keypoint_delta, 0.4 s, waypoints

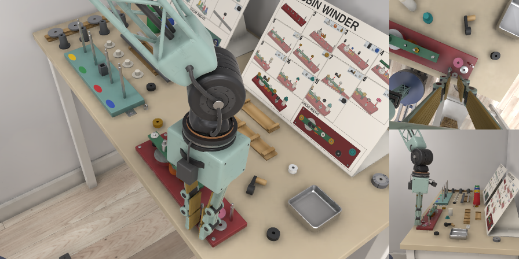R 1 743 474, -7 99 -8, 75 0 -66, 23. Camera 1602, -1 71 70, 100 1 0

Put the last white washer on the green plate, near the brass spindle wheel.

R500506501505499493493499503
